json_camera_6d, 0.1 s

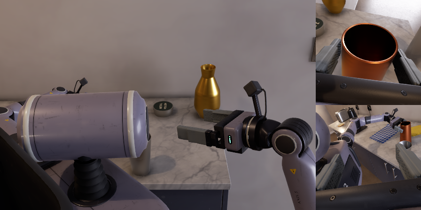R 86 41 777, -77 -9 63, 62 -32 71, 94. L -186 23 1394, 96 27 11, -5 51 -86, 94. Camera 857, -4 -86 -50
{"right": {"position": [0.086, 0.041, 0.777], "rotation": [-0.138, -0.942, -0.306, 0.621, -0.323, 0.714], "gripper": 0.094}, "left": {"position": [-0.186, 0.023, 1.394], "rotation": [0.287, -0.815, -0.503, -0.045, 0.513, -0.857], "gripper": 0.094}}

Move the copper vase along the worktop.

{"right": {"position": [0.086, 0.041, 0.777], "rotation": [-0.138, -0.942, -0.306, 0.621, -0.323, 0.715], "gripper": 0.094}, "left": {"position": [-0.175, 0.025, 1.395], "rotation": [0.286, -0.815, -0.503, -0.042, 0.514, -0.857], "gripper": 0.094}}
